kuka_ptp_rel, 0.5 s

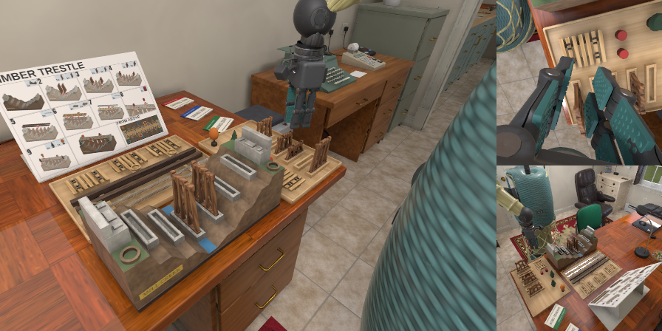R joints 149 25 27 130 -54 -44 -13, 554 -161 215, 0 0 -100, 94 -33 0, 24. Torso joints 587. Base. Camera 111 330 525, 64 -50 -58, -59 -81 4

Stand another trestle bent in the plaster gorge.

PTP_REL {A1 -0.25, A2 11.13, A3 -6.24, A4 1.27, A5 -10.26, A6 -3.15, A7 -22.35}
